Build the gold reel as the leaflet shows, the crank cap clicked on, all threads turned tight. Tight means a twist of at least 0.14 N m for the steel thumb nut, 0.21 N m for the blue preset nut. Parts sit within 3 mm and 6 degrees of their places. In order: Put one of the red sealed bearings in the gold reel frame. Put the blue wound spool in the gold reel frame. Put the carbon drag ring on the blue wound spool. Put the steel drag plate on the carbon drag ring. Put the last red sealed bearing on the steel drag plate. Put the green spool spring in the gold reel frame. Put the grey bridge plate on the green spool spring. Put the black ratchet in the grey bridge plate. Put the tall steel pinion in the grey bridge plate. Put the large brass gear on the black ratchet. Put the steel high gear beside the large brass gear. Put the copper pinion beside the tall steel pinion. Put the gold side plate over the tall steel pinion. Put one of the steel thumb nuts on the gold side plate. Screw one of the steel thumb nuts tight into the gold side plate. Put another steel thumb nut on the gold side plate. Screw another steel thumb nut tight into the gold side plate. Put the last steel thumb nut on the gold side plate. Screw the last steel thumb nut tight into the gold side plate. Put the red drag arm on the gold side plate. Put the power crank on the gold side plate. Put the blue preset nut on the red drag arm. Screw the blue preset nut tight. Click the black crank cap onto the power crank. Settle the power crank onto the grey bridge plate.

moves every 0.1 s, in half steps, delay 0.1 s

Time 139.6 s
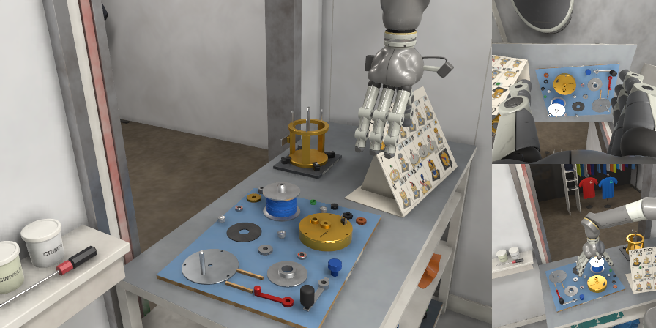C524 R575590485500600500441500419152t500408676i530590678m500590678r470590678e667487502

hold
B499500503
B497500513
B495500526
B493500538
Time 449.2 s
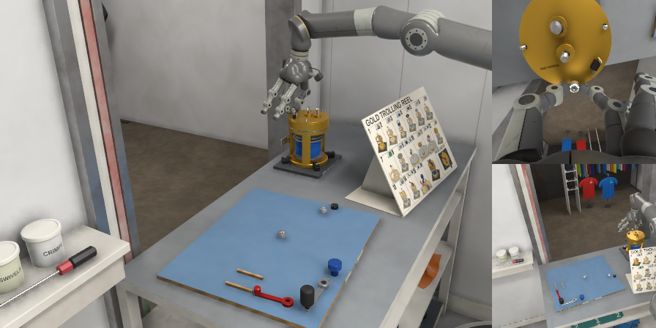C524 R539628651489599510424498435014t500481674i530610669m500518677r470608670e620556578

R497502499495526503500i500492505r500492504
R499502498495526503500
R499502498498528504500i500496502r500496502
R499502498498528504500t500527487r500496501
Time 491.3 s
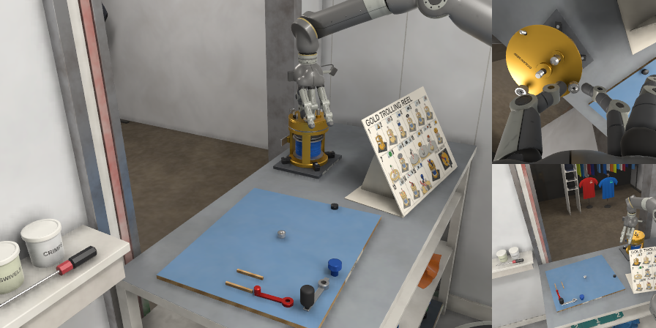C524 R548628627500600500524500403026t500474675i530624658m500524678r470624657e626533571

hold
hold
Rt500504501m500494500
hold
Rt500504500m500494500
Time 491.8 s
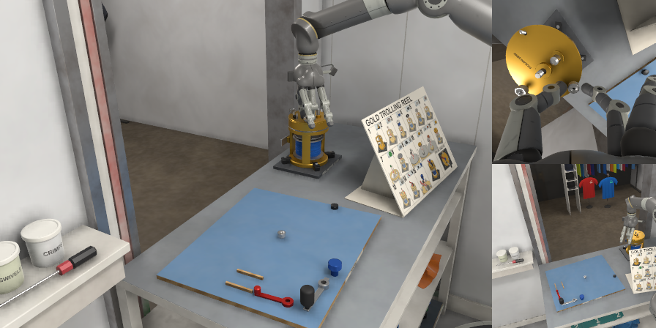C524 R548628627500600500524500403025t500475676i530624658m500523678r470625657e626533571

Rt500501500m500494500
Rt500503499m500496498r500499501
Rt500506498i500498502m500491496r500495504
Rt500509497i500493506m500487495r500493506
Rt500509497i500490508m500488495r500492506
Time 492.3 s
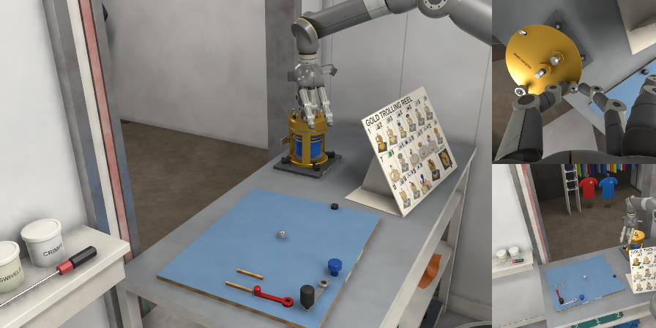C524 R548628627500600500524500403017t500477676i530623659m500518678r470622659e626533571

R500498500500514500500t500509497i500491507m500487495r500492506
R500498500500536500500i500492506r500492506
R500498500500558500500i500492505r500492505
R500498500500578500500i500493505r500492505e485502483
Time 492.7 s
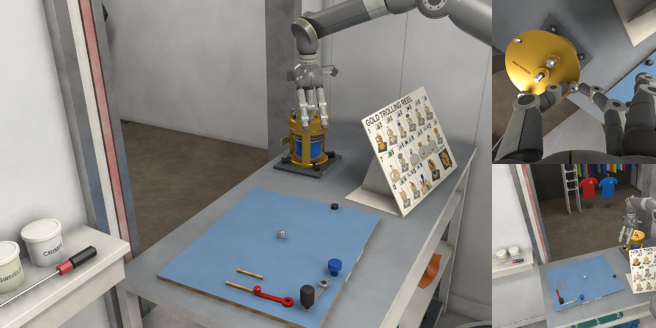C524 R548628627500600500505500400016t500478676i530612668m500518678r470612667e625533571

R500500500500590500500i500495503r500492505
R500498500500592500500i500496502r500492505
R500498500500592500500i500499501r500492505
R500500500500592500500i500497502r500492504
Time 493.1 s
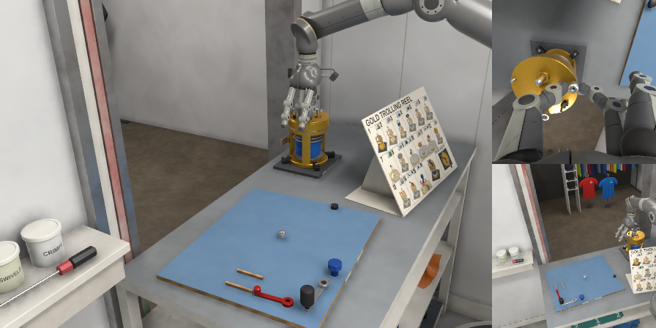C524 R548628627500600500441500419016t500478676i530604672m500518678r470602673e622533567

R500498500500592500500i500498501r500495502
R502498499500592500500i500502499r500497501
R499498498500592500500r500498501
R499498498500592500500
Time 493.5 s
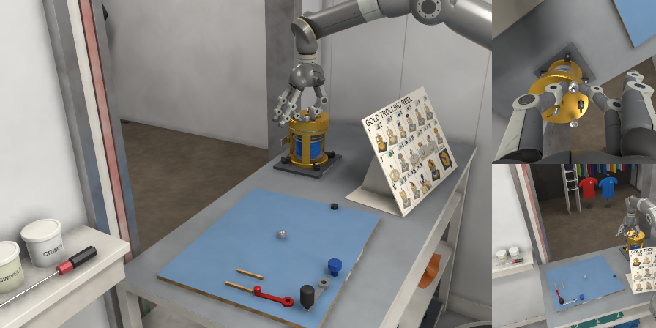C524 R548628627500600500403500477016t500478676i530602674m500518678r470596676e620534564

R499498498500594500500
R501498497500592500500e485506479
R501498497501570502500
R499498498500534500500
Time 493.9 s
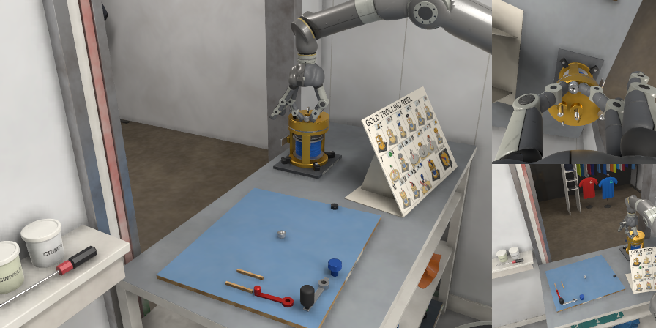C524 R548628627500600500410500544016t500478676i530606672m500518678r470595676e617536561

hold
hold
hold
R499498498501496502500t500504499i500501499m500494498
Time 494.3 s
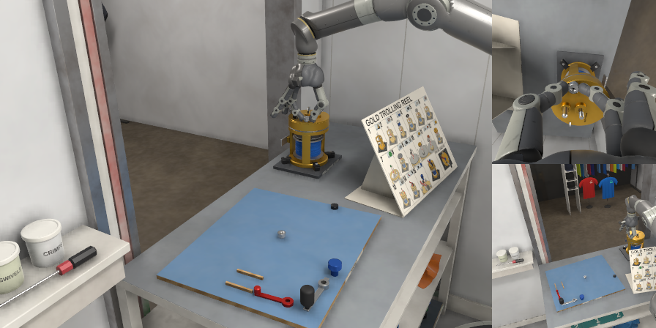C524 R548628627501600500415501552016t500478676i530606672m500518678r470595677e616536560

R499498498501492502500t500499500i500501500m500499500
R499498498500480500500t500498500i500501500m500501500
R500500500499462498500t500498500m500503500
R502502499500436500500t500497500m500504500
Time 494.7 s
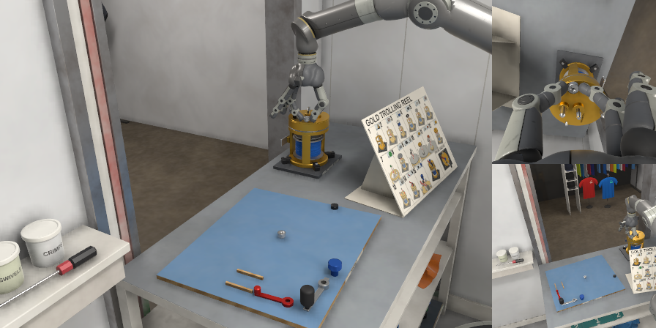C524 R547627627500600500409500542020t500476676i530606671m500519678r470595677e617535560

R503500501500416500500
R503500501500408500500t500497500
R498500501500406500500t500499500i500508494m500502500r500512493
R500500500500406500500i500507495r500517491
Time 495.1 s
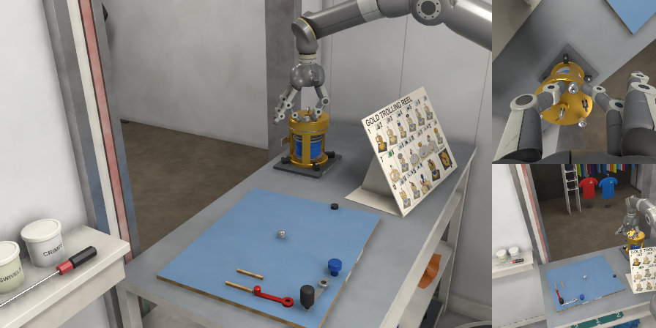C524 R548628627500600500402500479026t500473676i530605672m500523678r470595676e619534563

R500500500500406500500i500514490r500517490
R501500502500406500500r500515490
R501500502500408500500i500509493r500512491
R500500500500406500500i500505496r500510492
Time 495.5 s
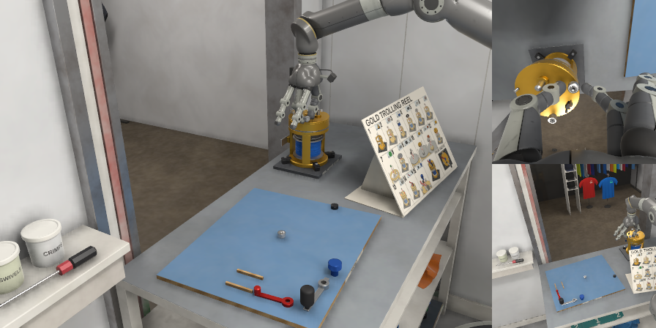C524 R548628627500600500441500420027t500473676i530616664m500524678r470616664e622533567

R502500499500406500500i500505496e507498508
R501500497500406500500r500503497
R499500498500414500500i500505495r500502498
R501500502500448500500i500505496
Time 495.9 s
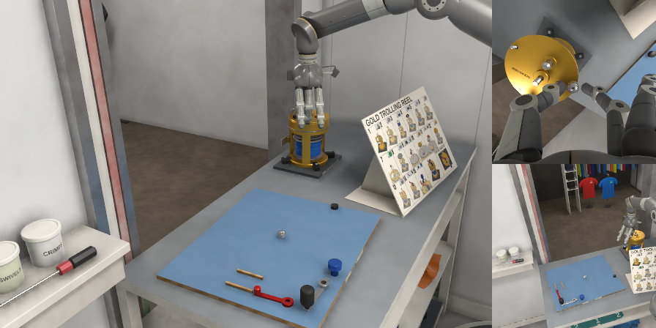C524 R548628627500600500508500400027t500473676i530621661m500524678r470623658e624533569

R501500502500482500500i500505496
hold
Ri500503497
R500500500t500505500i500501499m500495500
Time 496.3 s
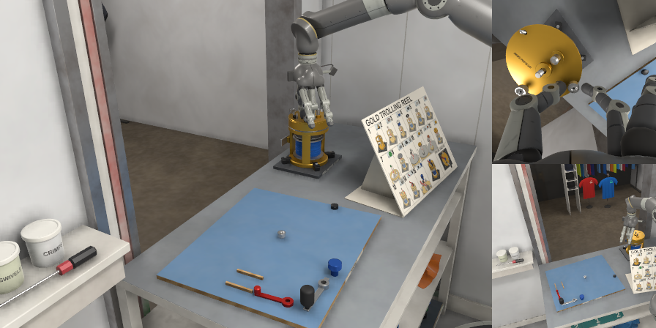C524 R548628627500600500524500403027t500473676i530624657m500524678r470624657e625533571

Rt500506500m500494500
Rt500506500m500494500
Rt500503500m500494500
Rt500503499i500499501m500496499
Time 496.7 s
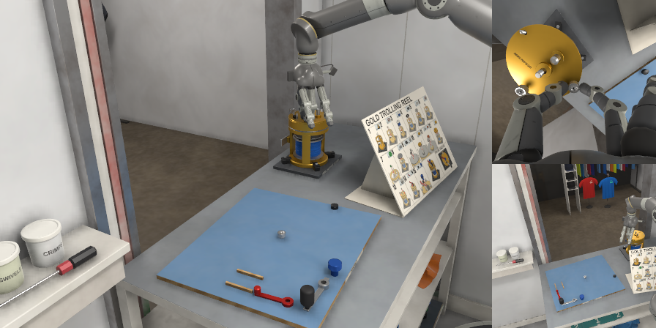C524 R548628627500600500524500403019t500477677i530625657m500519679r470624657e625533571

Rt500506497i500496504m500492496r500497503
Rt500509496i500493506m500487494r500493506
Ri500493506r500493506
R500498500500504500500t500509497i500492506r500492506
